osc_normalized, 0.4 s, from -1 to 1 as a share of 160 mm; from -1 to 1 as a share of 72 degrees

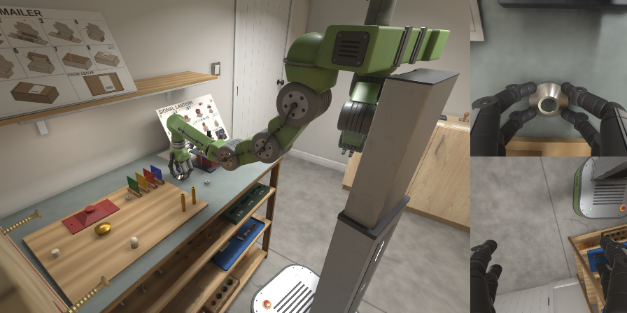R 164 -463 89, 0 0 -100, 0 100 0, 126, tips 18 -74 147, 18 74 147, -18 74 147, -18 -74 147. L 599 306 14, 0 0 -100, -97 -24 0, 29, tips 19 22 146, 18 -23 146, -18 -23 146, -18 24 146. Base. Camera -272 745 635, 66 -58 -48, -65 -76 3

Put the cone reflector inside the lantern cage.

[0.002, 0.001, 0.000, 0.000, 0.000, 0.000, -1.00, 0.000, 0.000, 0.000, 0.000, 0.000, 0.000, 0.000, 0.000, 0.000, 0.000, 0.000, 0.000, 0.022, -0.072, 0.262, -0.007, -0.001, 0.000, 0.77, 0.000, 0.000, 0.000, 0.000, 0.000, 0.000, 0.000, 0.000, 0.000, 0.000, 0.000, 0.000, 0.000, 0.000, 0.000]
